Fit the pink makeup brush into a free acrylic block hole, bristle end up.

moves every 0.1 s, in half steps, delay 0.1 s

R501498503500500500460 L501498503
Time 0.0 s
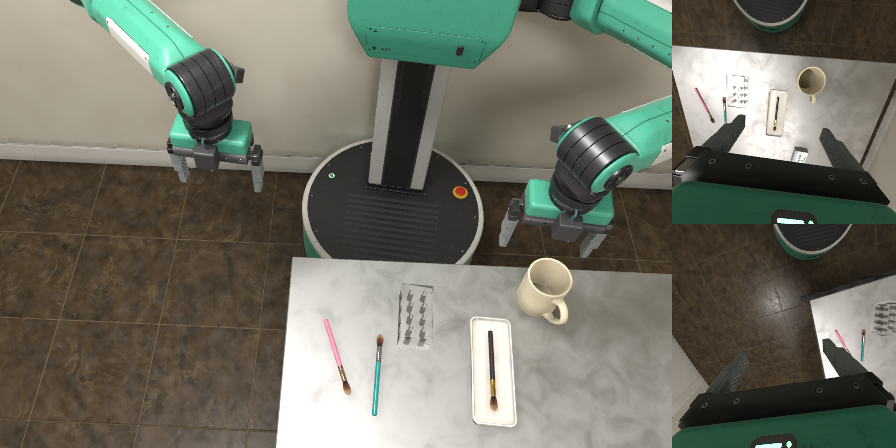C558 R459708401500600500599500487110e406664477 L585706372500600501599500487110e662664422

R508506495500510500460
R517516485500526500460
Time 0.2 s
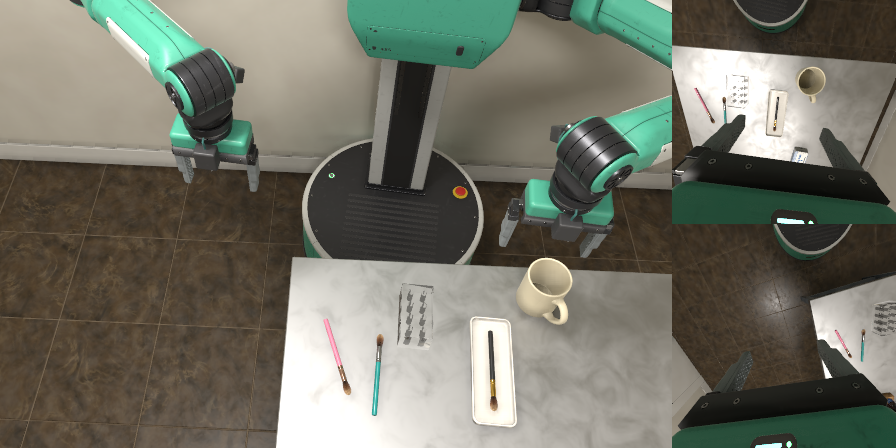C558 R460708401500600500599500484074e406664476 L585706372500600501599500487110e662664422

R530530471500544500462
R542542460500558500500
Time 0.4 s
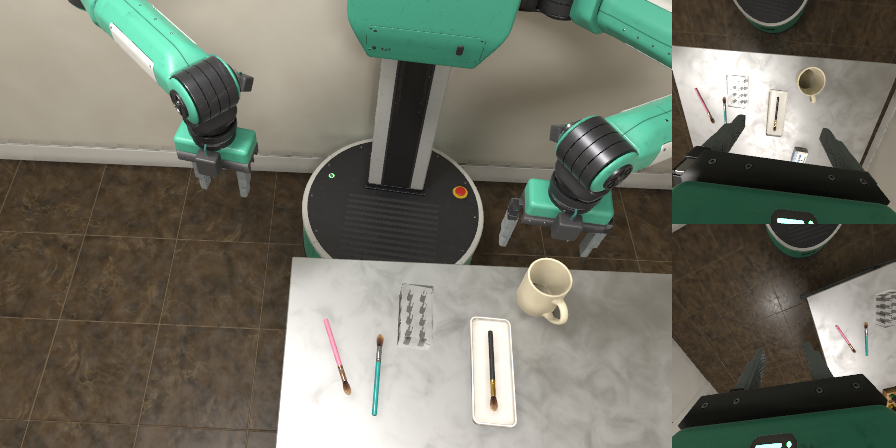C558 R463712398500600501595500469036e408665473 L585706372500600501599500487110e662664422

R549550453500570500500
R554552449498576499500e542506441
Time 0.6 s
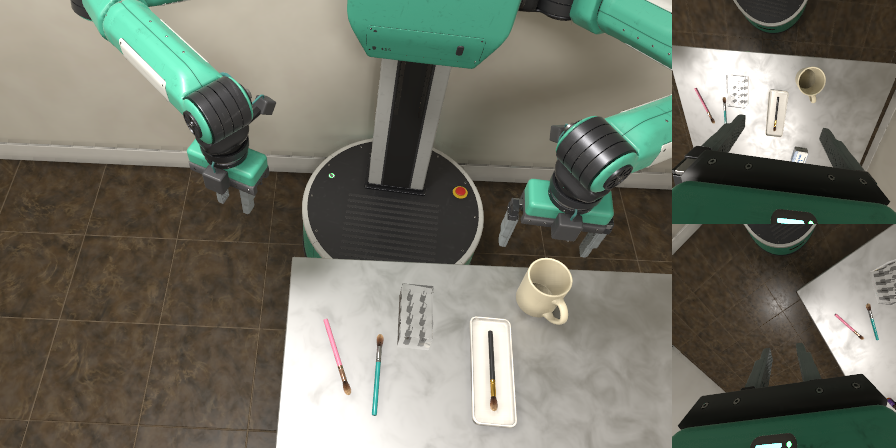C558 R469719391500600501580500440036e412666467 L585706372500600501599500487110e662664422

R554554449498578499500e547506440
R555556447499582502500e550512439 L502498504
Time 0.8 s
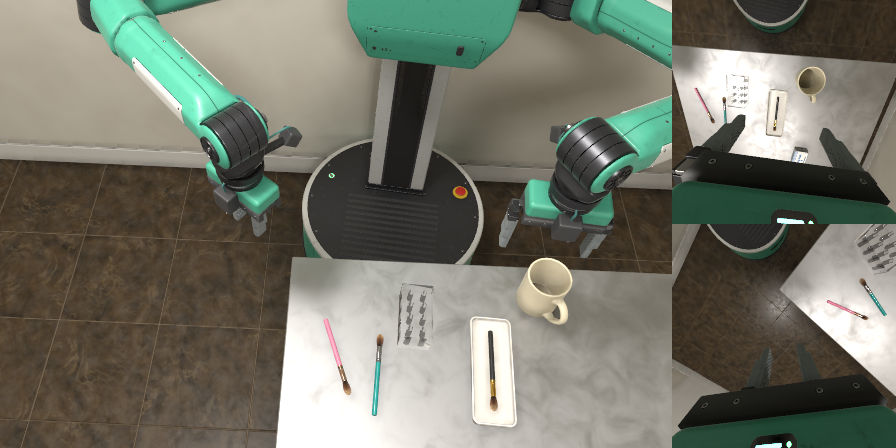C558 R473723387500600501565500424036e417666461 L585706372500600501599500487110e662664422

R555556447499580502500e556514438
R556554445498580499500
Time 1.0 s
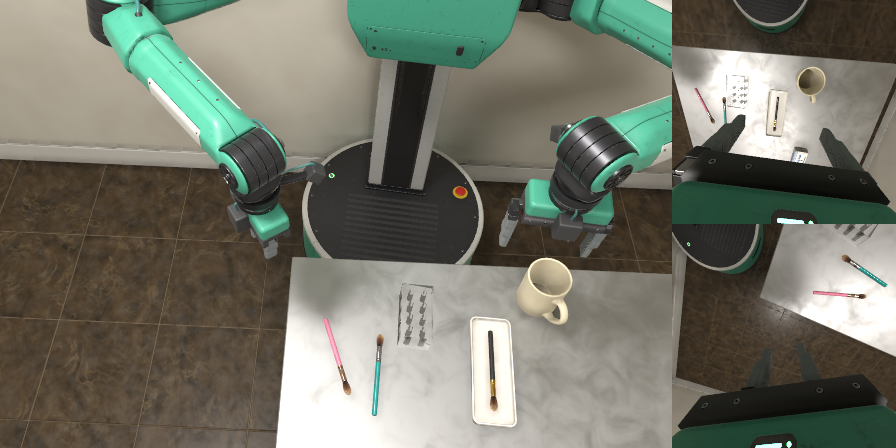C558 R480731379500600501533501406036e422667454 L585706372500600501599500487110e662664422

R553556446498582499500
R553556446498580499500
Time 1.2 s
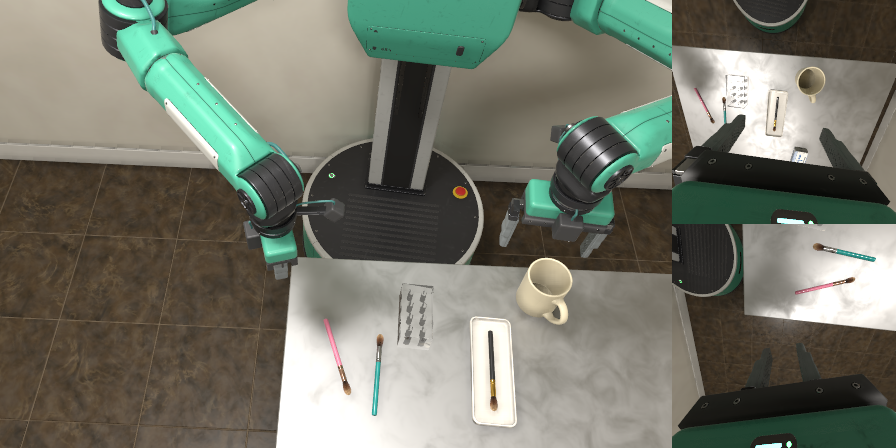C558 R485735375500600501510501401036e429670448 L585706372500600501599500487110e662664422

R553556446498580499500
R555556447498580499500
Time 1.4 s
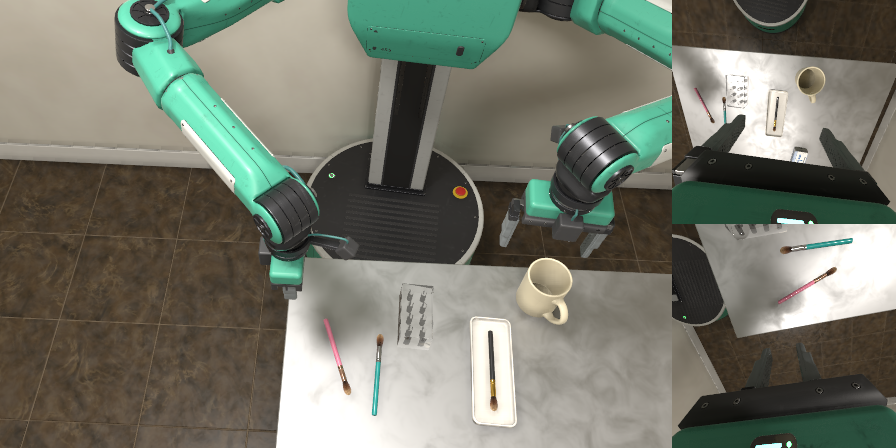C558 R492743367500600501473501404036e435673443 L585706372500600501599500487110e662664422

R552554448497580501500
R552556448499580502500
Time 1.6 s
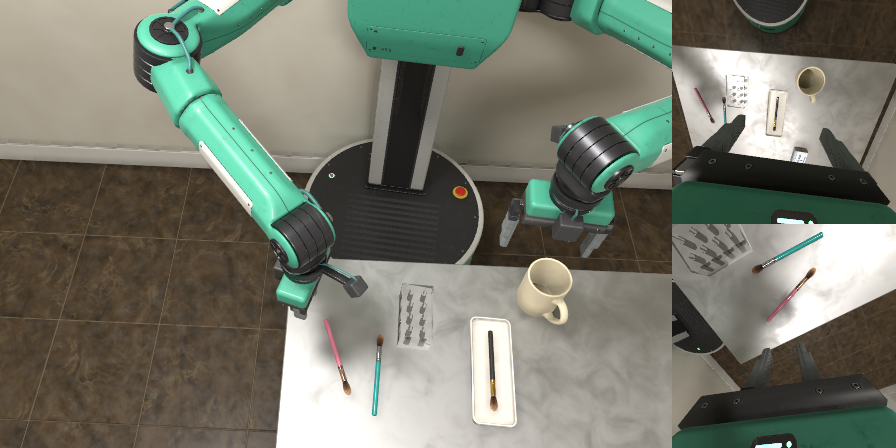C558 R497749362500600500447500415036e443676438 L585706372500600501599500487110e662664422

R552556448500580500500
R551556449498578499500e587538460
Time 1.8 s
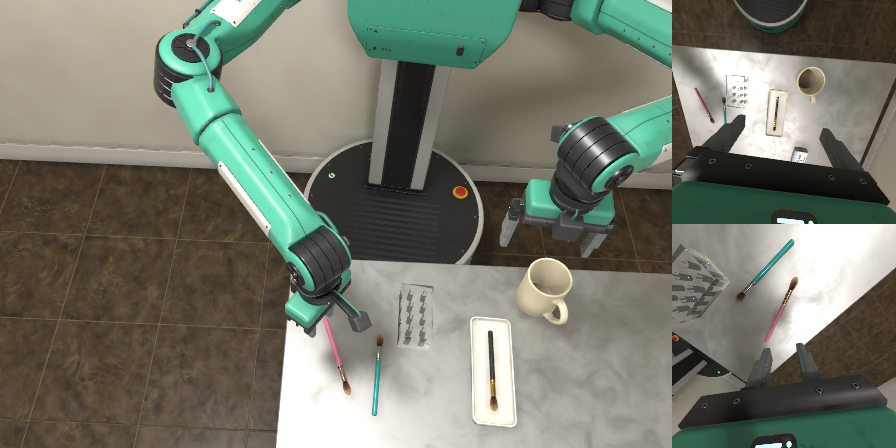C558 R502754357500600501429501429036e451680433 L585706372500600501599500487110e662664422

R543552458497568501500
R532544468497556501500
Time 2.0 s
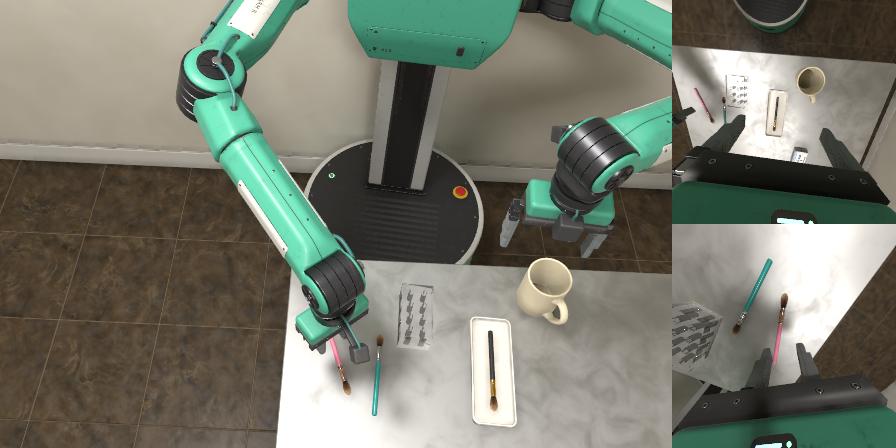C558 R508762351500600501411500455036e459683430 L585706372500600501599500487110e662664422

R520534480498540499500
R511522490498526499500
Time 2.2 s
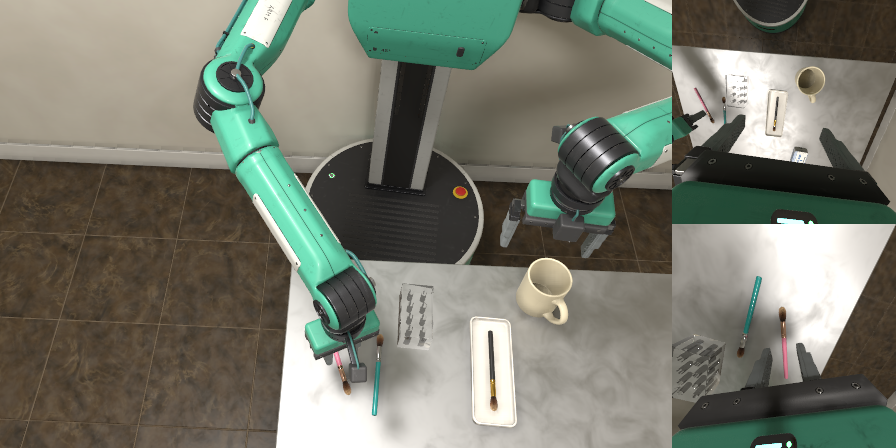C558 R509764349500600500406500465036e464686428 L585706372500600501599500487110e662664422

R505510496500514500500
hold
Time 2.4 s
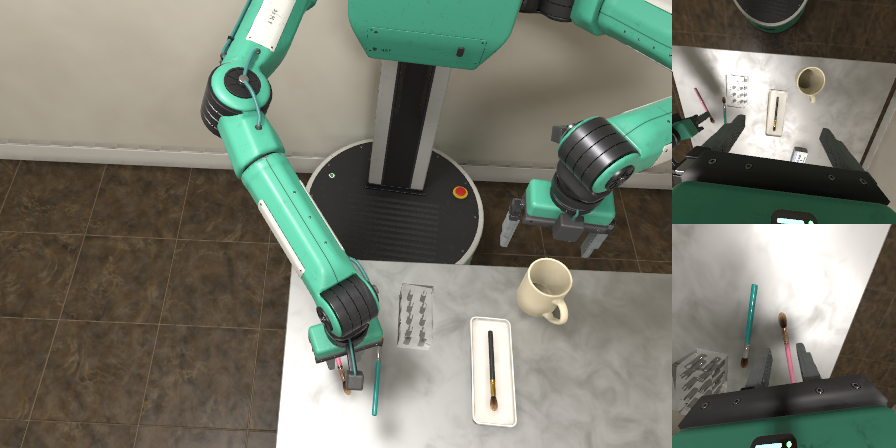C558 R510766349500600501404500471036e466687428 L585706372500600501599500487110e662664422

hold
hold
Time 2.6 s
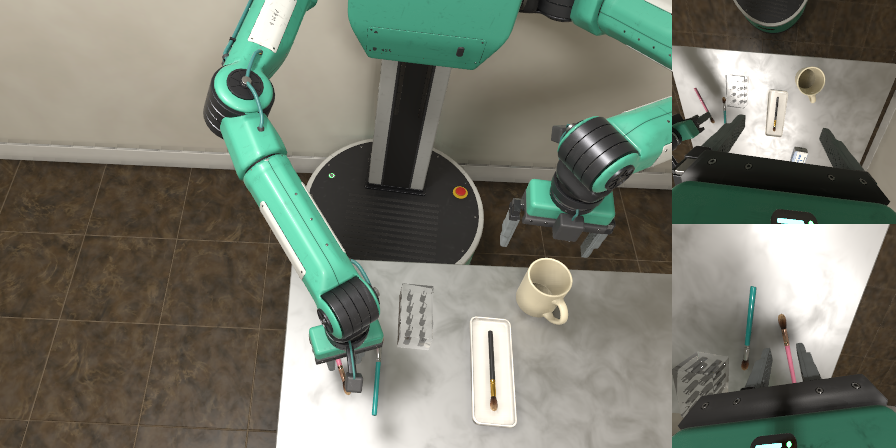C558 R510766349500600501404500471036e466688428 L585706372500600501599500487110e662664422

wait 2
R498496506
hold
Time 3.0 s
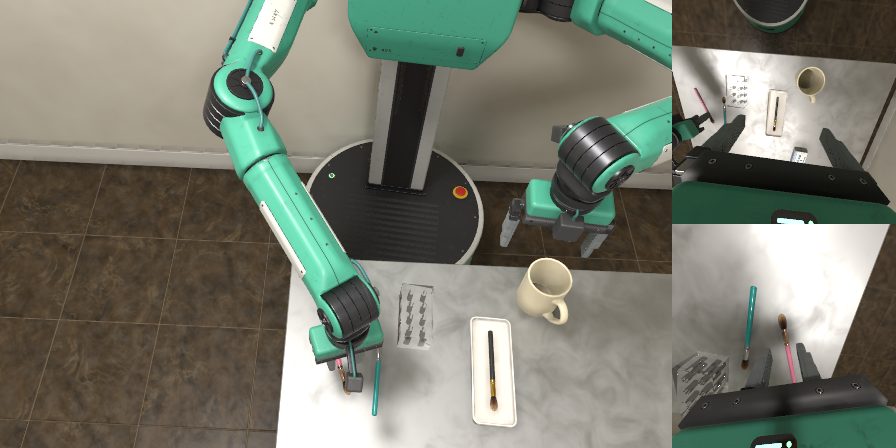C558 R510766349500600501404500471036e466687428 L585706372500600501599500487110e662664422

hold
hold
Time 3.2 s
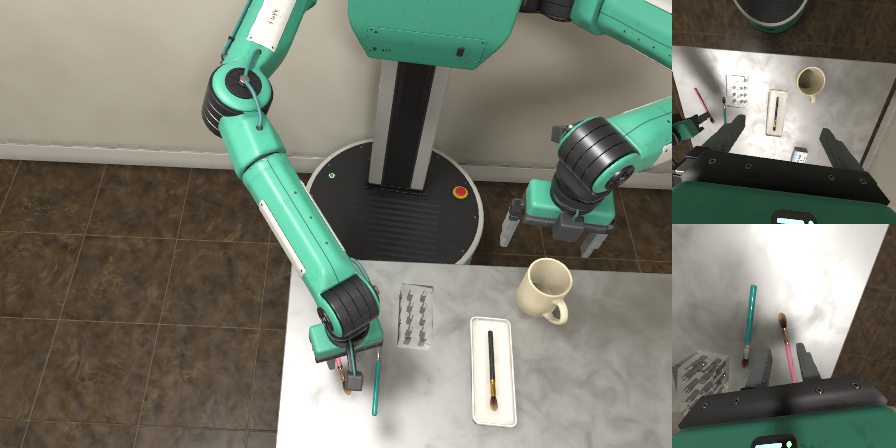C558 R510766349500600500404500471036e466687428 L585706372500600501599500487110e662664422

R494512501497500501500
R492526502
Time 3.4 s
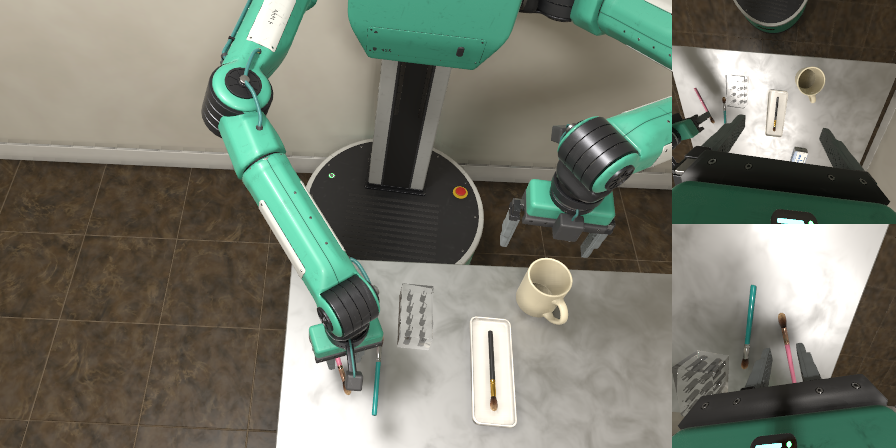C558 R510767349500600500404500471036e465688428 L585706372500600501599500487110e662664422

R492534502
R494532501500498500500
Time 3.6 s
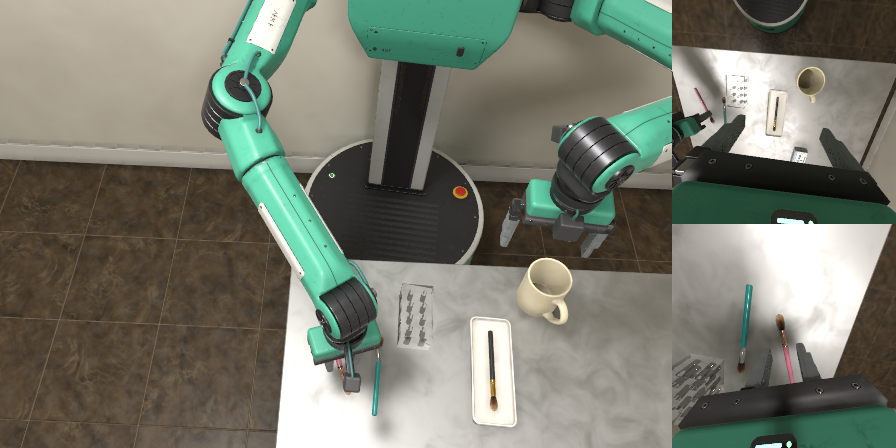C558 R509771349500600500404500471036e465690428 L585706372500600501599500487110e662664422

R498524503
R500514504
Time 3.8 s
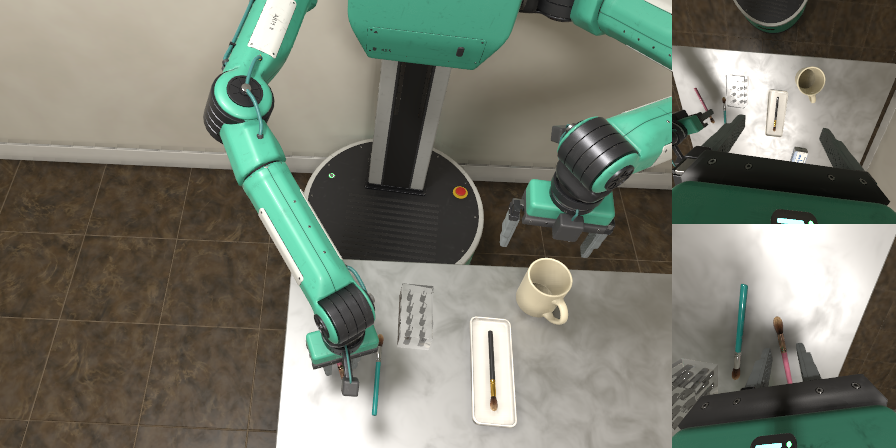C558 R509774349500600500405500470036e466692428 L585706372500600501599500487110e662664422

hold
R499500502
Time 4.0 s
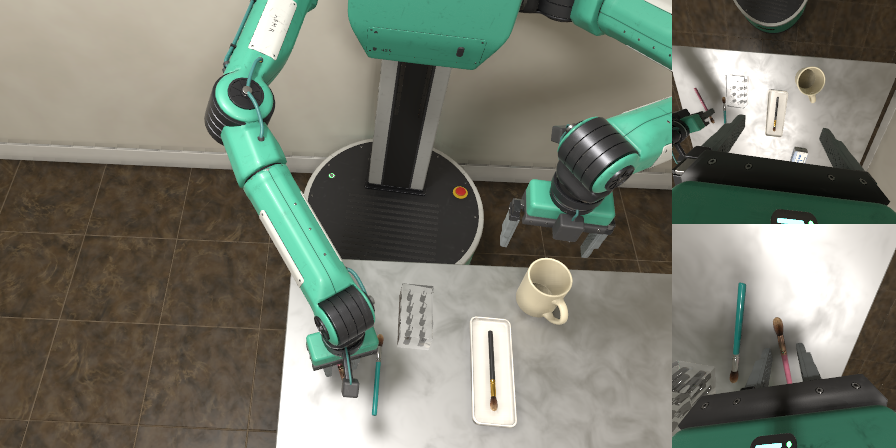C558 R509775349500600500405500470036e466692428 L585706372500600501599500487110e662664422

hold
L499498502
R501498503498500499464
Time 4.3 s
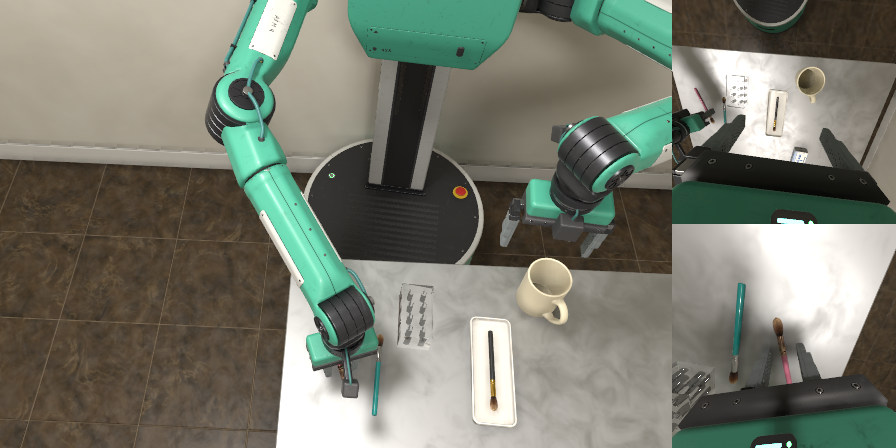C558 R509775349500600500405500470036e466692428 L585706372500600501599500487110e662664422

hold
R498496503
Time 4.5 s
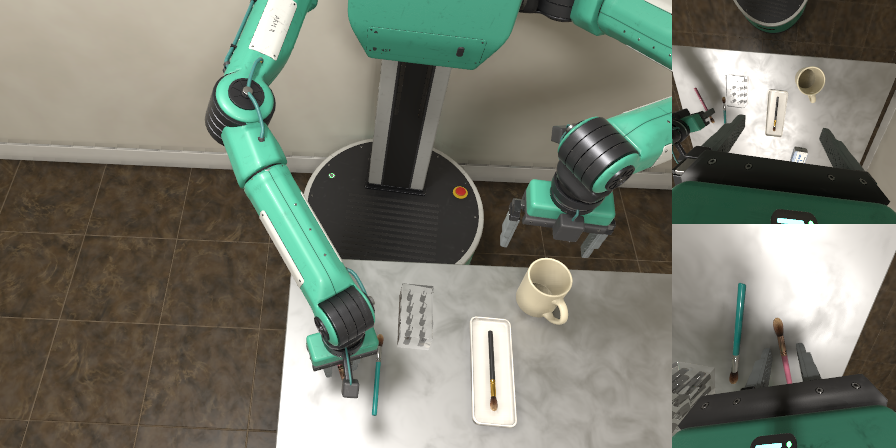C558 R509775349500600499405500470022e466692428 L585706372500600501599500487110e662664422

hold
R499494502
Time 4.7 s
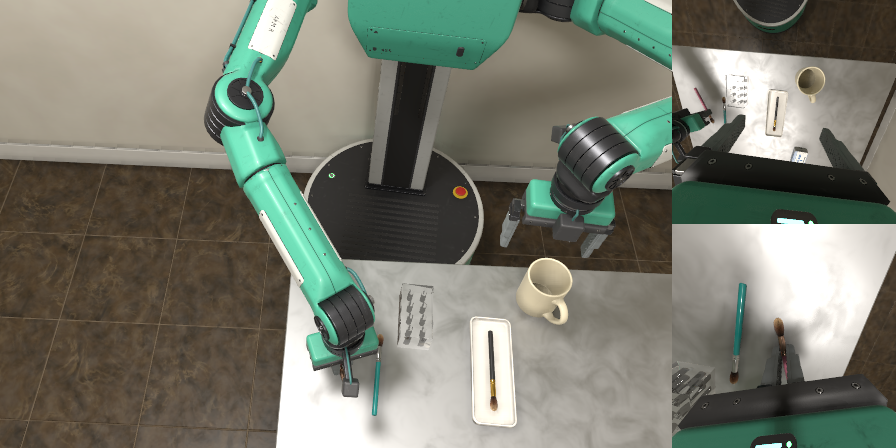C558 R509775349500600499405500470008e466692428 L585706372500600501599500487110e662664422

R501476503497500498500
R504454505492496495500
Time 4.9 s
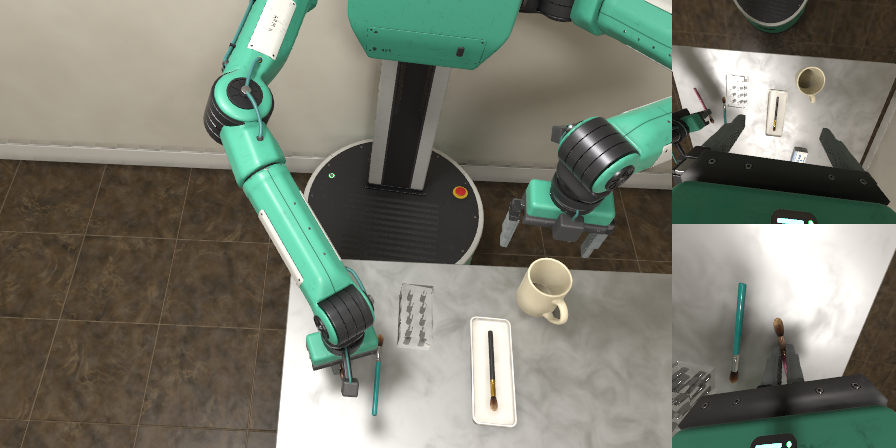C558 R509773349501600498405500470008e465691428 L585706372500600501599500487110e662664422

R516434508481492486500
R533424511470488476500
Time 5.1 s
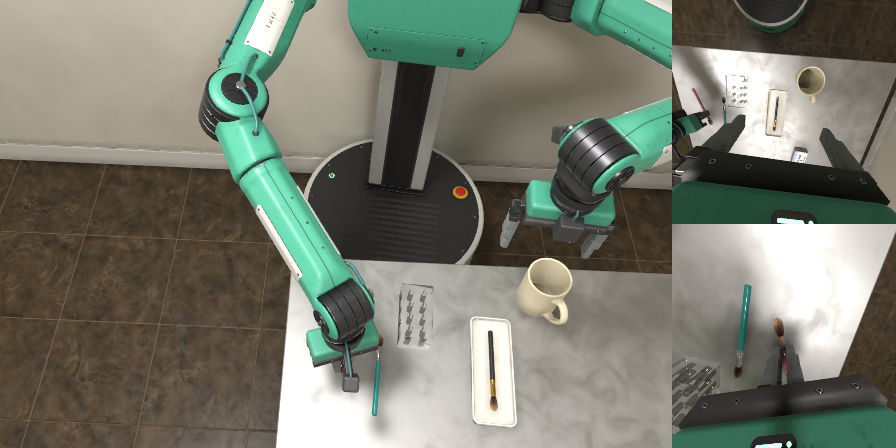C558 R511766349505600492406502467008e459687430 L585706372500600501599500487110e662664422

R546420517460484470500
R554424522454480464500
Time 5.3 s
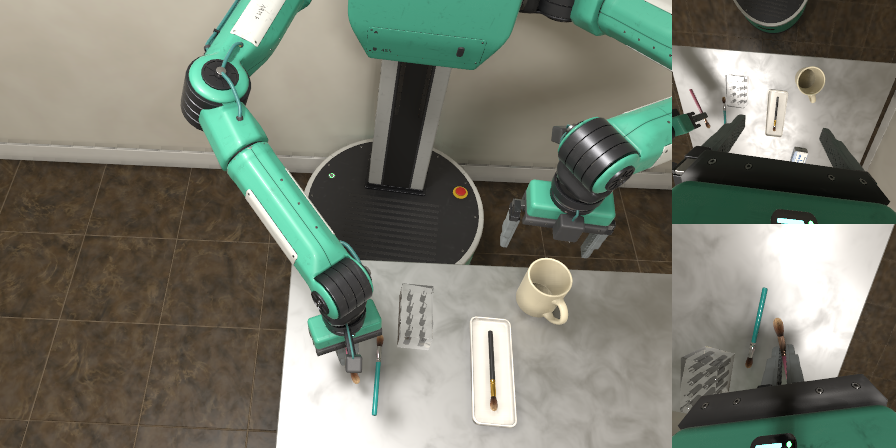C558 R514760350513598482407505463008e450683434 L585706372500600501599500487110e662664422

R556426528451478462500
R552428533449478461500
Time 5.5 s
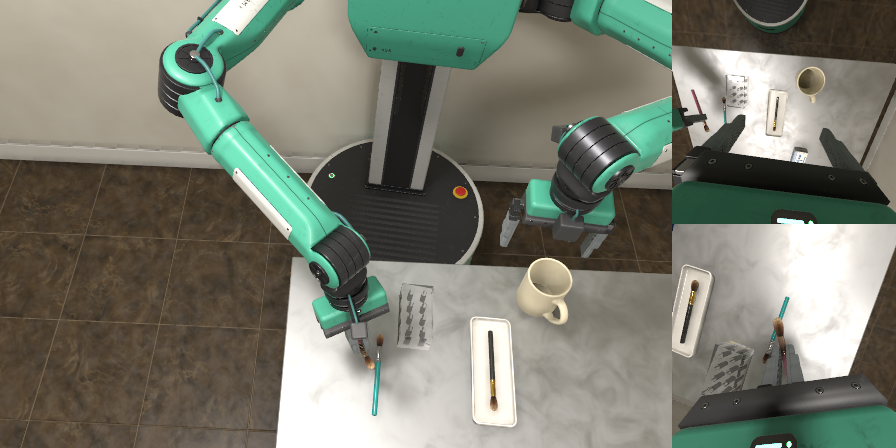C558 R520752353527590467412510454008e441681438 L585706372500600501599500487110e662664422

R548434537449478461500e428516547
R545442540449478461500
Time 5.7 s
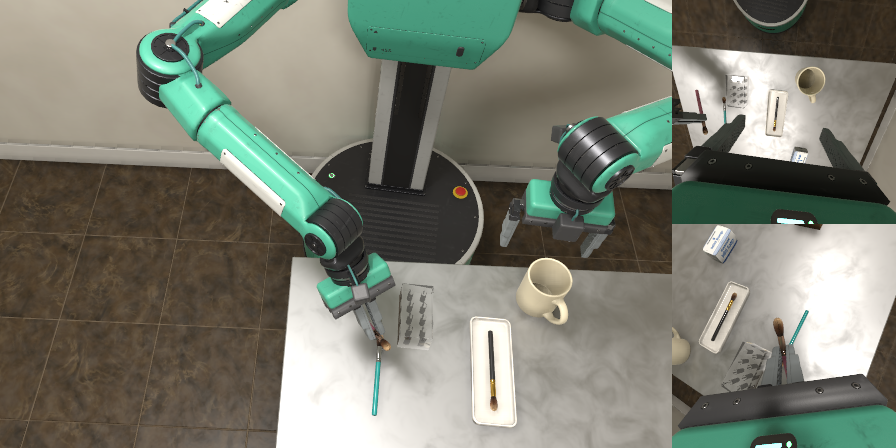C558 R525745356542578454417512446008e433682443 L585706372500600501599500487110e662664422

R543454544449478461500
R539466546451478462500
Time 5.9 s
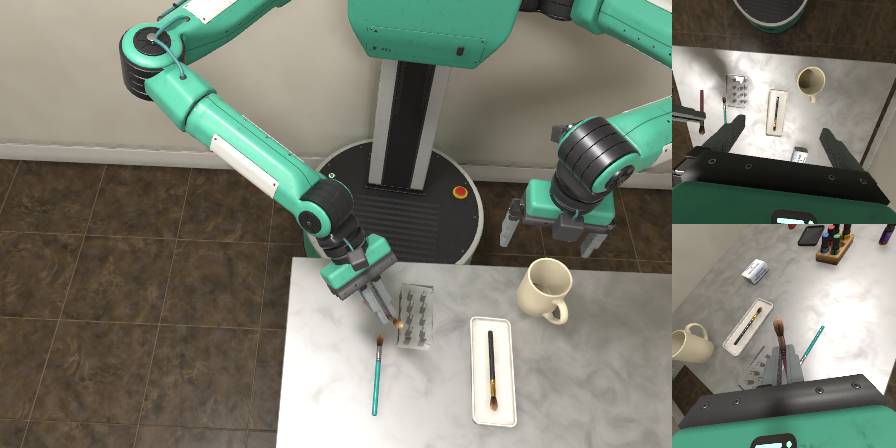C558 R530739360556562445424513437008e426687448 L585706372500600501599500487110e662664422

R536474548451478462500
R533482549451478462500
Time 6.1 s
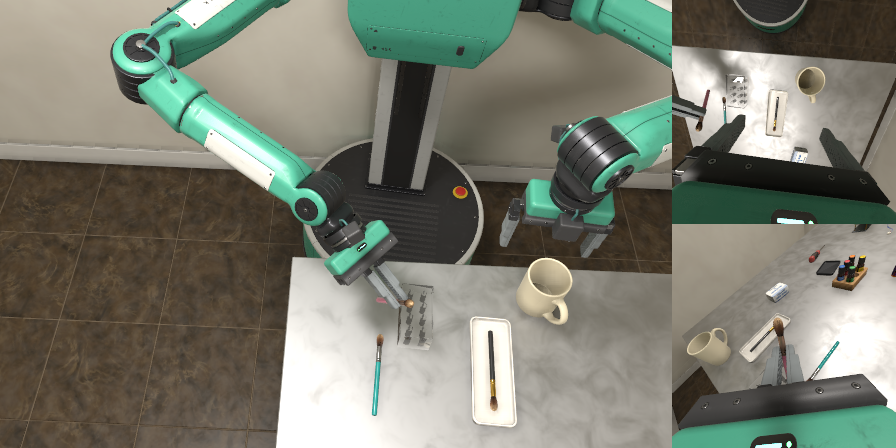C558 R535735365568543440431510429008e422700453 L585706372500600501599500487110e662664422

R526492545458482466500
R518500535463486472500
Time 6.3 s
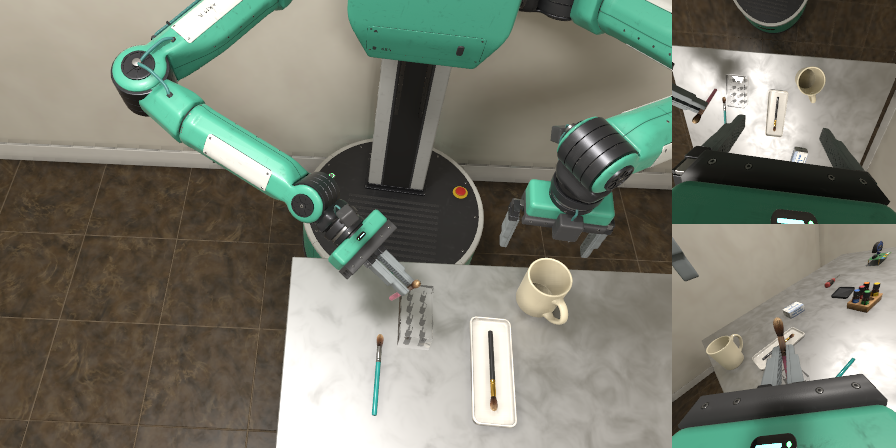C558 R538733370577523440438506422008e421714459 L585706372500600501599500487110e662664422

R515508526473490478500
R512514519481492486500
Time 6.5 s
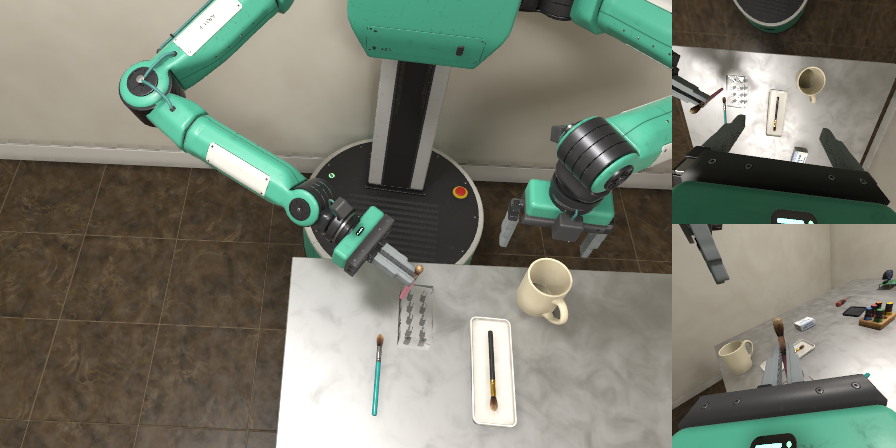C558 R539733374581508442442502419008e422723462 L585706372500600501599500487110e662664422

R506514509491496492500
R502510504
